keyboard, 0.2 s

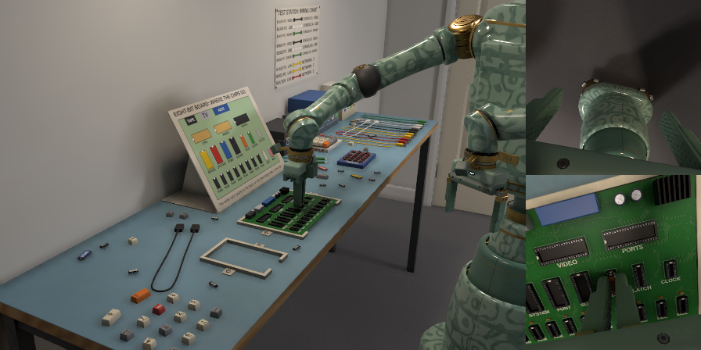R 100 549 1299, 0 100 1, 48 -1 88, 7. L 466 479 1048, -1 100 0, -50 0 86, 110. Base. Camera 574, 0 34 94, 100 0 0

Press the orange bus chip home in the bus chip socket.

R> f4 x7
